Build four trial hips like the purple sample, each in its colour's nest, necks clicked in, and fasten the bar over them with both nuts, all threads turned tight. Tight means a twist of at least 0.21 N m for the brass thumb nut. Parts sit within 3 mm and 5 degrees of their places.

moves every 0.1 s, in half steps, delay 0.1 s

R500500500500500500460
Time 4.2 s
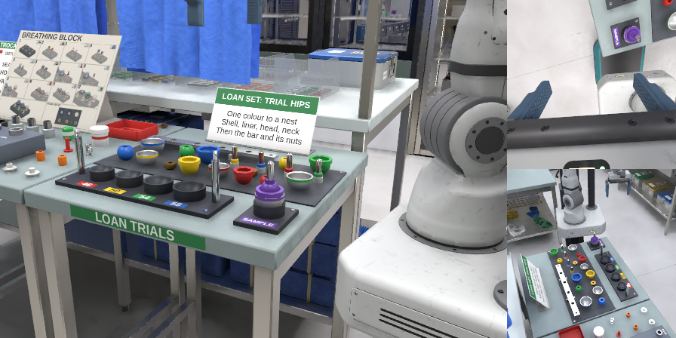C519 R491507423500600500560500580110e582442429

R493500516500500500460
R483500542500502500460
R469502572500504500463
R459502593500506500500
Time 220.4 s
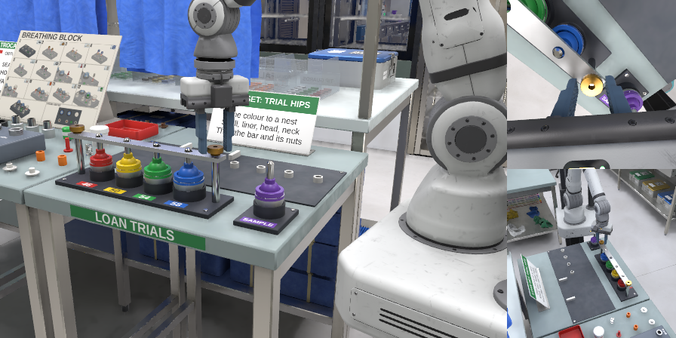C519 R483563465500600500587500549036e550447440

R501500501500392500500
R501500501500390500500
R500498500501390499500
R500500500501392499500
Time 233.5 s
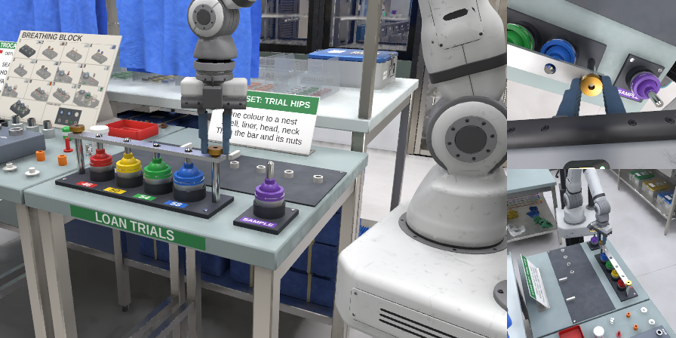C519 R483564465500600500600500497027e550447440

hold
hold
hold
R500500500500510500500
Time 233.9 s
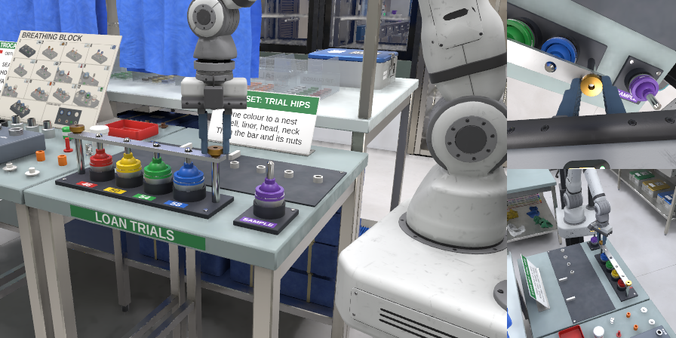C519 R483564465500600500600500503027e550447440

R500500500500522500500
R500500500500530500500
R500500500500530500500
R500500500500530500500
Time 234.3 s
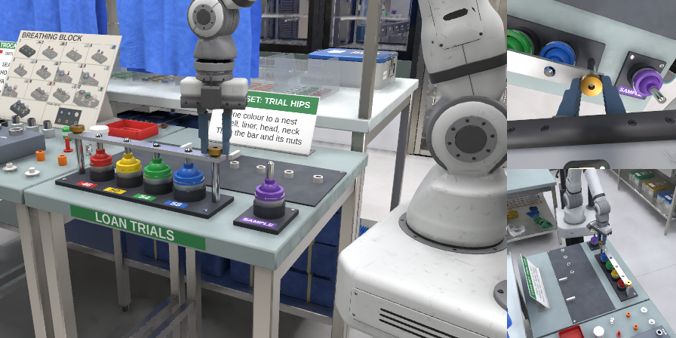C519 R483564465501600500599499489027e550447440

R500500500500532500500
R500500500500534500500
R500500500500532500500
R500500500500522500500
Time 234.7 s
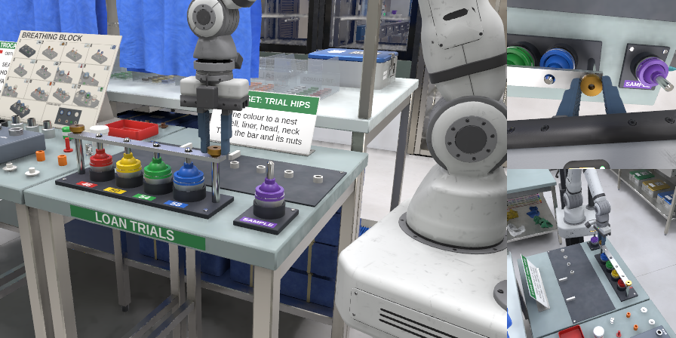C519 R483564465501600500595499469028e550447440

hold
hold
R500500500500504500510
hold
hold
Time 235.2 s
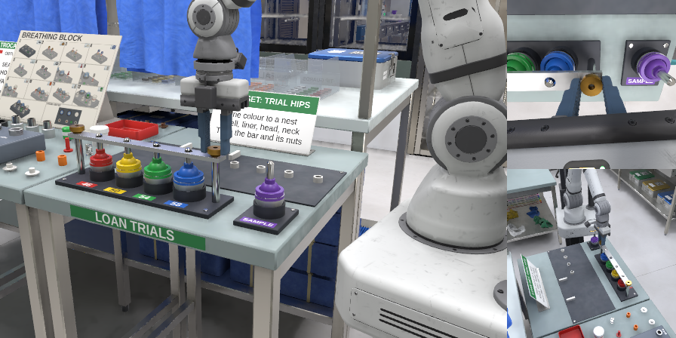C519 R483564465501600500593499464028e550447440

hold
hold
hold
R500480500500498500540
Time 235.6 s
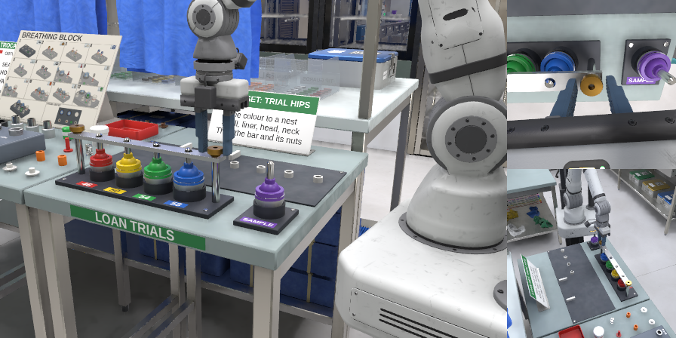C519 R483564465501600500593499463038e550447440

R500460500500494500540
R501440499500484500533
R501430499500474500500
R504426498500468500500
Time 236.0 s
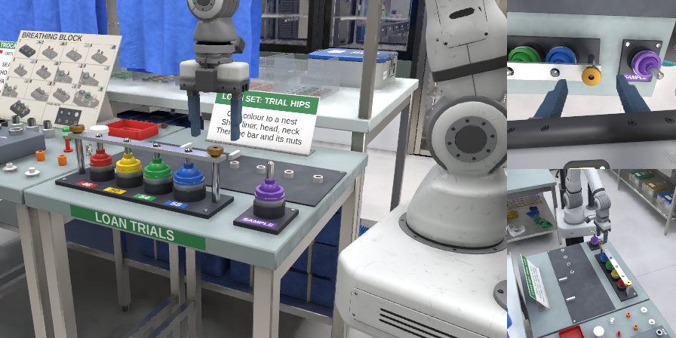C519 R483555464501600500595499470069e554446438

R506428497500466500500
R508434494500466500500
R514440491500468500500
R519458488500476500500
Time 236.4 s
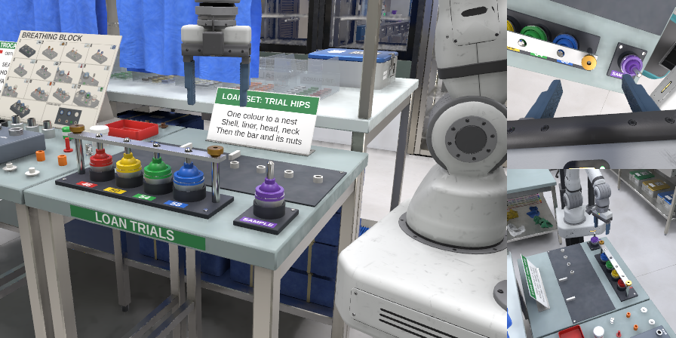C519 R484540464500600500600500494080e562444435

R522480485500484500500
R521496487500490500500
R514500491
R507500496500498500500
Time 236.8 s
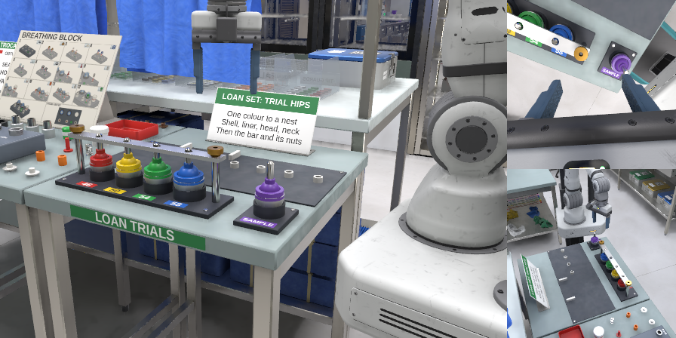C519 R489536461500600500600500505080e569443432

R501500499
hold
hold
hold
